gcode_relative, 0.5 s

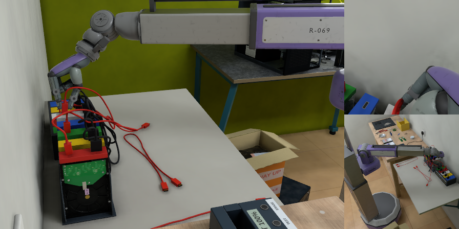R 711 -470 189, 18 34 -92, 94 -33 6, 0, tips 15 38 122, 16 61 122, 7 33 70, -8 29 64, -17 31 57. Base. Camera 1020 436 604, -52 -74 -43, -82 57 2

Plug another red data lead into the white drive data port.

G91 G1 X-1.3 Y1.3 Z-3.7
M100 (thumb) 0.3 1.3 -1.0
